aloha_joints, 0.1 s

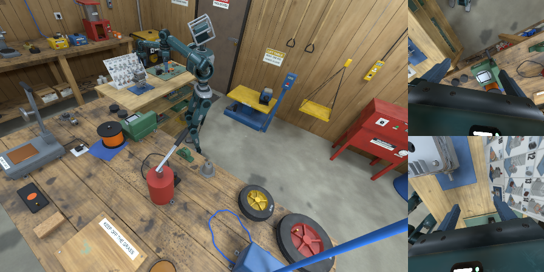R joints 84 42 -72 62 -100 100 -21, 580 -344 1086, 0 0 -100, 64 -77 0, 76. L joints 151 56 -118 88 -59 115 -150, 390 357 1351, 0 0 -100, 0 100 0, 110. Torso joints 488. Base. Camera 491 1623 1887, -26 -67 -69, -96 25 12
[2.632, 0.980, -2.067, 1.527, -1.025, 2.006, -2.614, 1.00, 1.473, 0.728, -1.264, 1.085, -1.750, 1.746, -0.370, 0.69, 0.488, 0.000, 0.000, 0.000]

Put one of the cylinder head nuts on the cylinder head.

[2.633, 0.980, -2.067, 1.528, -1.026, 2.007, -2.613, 1.00, 1.429, 0.857, -1.258, 1.115, -1.745, 1.711, -0.460, 0.33, 0.488, 0.000, 0.000, 0.000]
